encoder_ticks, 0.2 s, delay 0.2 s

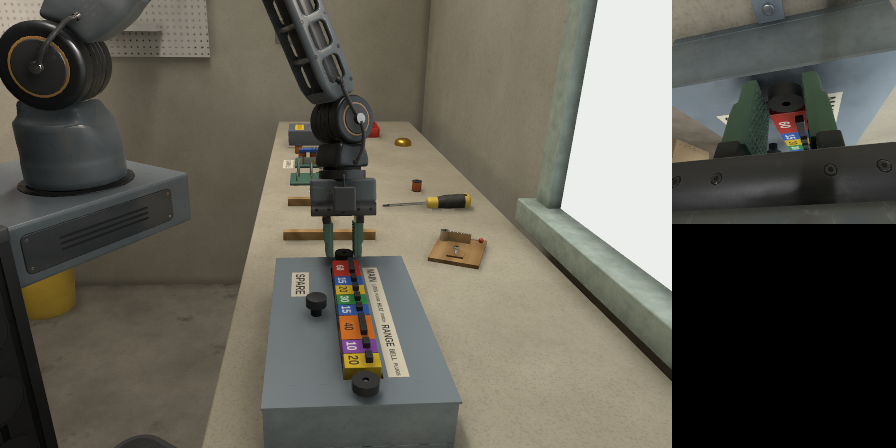R joints 56 39 118 -36 27 -57, 240 -354 83, -22 -16 -96, 57 -82 1, 30. Torso joints 577. Base. Camera -383 -715 404, 80 48 -37, 52 -86 1
2681,2496,3386,1635,2356,1400,30,577,0,0,2048

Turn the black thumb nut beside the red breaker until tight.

2704,2506,3365,1645,2366,1368,30,577,0,0,2049
